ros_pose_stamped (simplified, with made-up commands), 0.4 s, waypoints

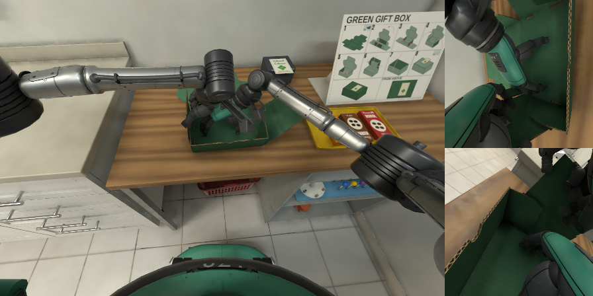R 515 4 15, 2 3 -100, -5 100 3, 96, tips 15 -11 123, 21 105 124, 4 107 125, -13 107 122, -28 104 102. L 470 85 125, 1 67 -74, -87 38 32, 34, tips 17 -13 109, 15 -81 111, 6 -44 74, -10 -40 66, -22 -39 60. Base. Head 0 49. Camera 120 0 480, 58 0 -82, 0 -100 0
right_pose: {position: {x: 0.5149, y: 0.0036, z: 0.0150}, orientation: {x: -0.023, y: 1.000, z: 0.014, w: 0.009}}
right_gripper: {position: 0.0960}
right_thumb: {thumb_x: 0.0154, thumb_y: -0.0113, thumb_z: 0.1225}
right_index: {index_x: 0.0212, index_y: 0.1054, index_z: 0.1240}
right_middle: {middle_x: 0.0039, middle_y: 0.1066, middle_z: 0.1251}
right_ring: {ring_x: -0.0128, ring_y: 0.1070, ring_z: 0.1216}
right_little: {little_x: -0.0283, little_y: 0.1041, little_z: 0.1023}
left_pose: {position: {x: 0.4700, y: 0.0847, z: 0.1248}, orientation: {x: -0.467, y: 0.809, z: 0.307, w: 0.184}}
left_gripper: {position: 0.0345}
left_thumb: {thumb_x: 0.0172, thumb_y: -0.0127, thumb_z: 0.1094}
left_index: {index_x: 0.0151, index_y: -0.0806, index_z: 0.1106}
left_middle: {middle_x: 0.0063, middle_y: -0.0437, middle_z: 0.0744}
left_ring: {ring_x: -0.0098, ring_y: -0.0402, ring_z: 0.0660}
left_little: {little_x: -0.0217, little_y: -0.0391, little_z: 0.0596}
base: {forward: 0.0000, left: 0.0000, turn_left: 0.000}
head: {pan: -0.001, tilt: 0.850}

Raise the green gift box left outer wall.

right_pose: {position: {x: 0.5127, y: 0.0000, z: 0.0016}, orientation: {x: -0.028, y: 1.000, z: -0.002, w: 0.000}}
right_gripper: {position: 0.0870}
right_thumb: {thumb_x: 0.0157, thumb_y: -0.0078, thumb_z: 0.1232}
right_middle: {middle_x: 0.0068, middle_y: 0.0978, middle_z: 0.1275}
right_ring: {ring_x: -0.0128, ring_y: 0.1072, ring_z: 0.1216}
right_little: {little_x: -0.0280, little_y: 0.1037, little_z: 0.1032}
left_pose: {position: {x: 0.4694, y: 0.1187, z: 0.1211}, orientation: {x: -0.473, y: 0.831, z: 0.246, w: 0.157}}
left_gripper: {position: 0.0192}
left_thumb: {thumb_x: 0.0142, thumb_y: -0.0182, thumb_z: 0.1078}
left_middle: {middle_x: 0.0063, middle_y: -0.0437, middle_z: 0.0745}
left_ring: {ring_x: -0.0099, ring_y: -0.0402, ring_z: 0.0658}
left_little: {little_x: -0.0215, little_y: -0.0391, little_z: 0.0597}
base: {forward: 0.0000, left: -0.0001, turn_left: 0.001}
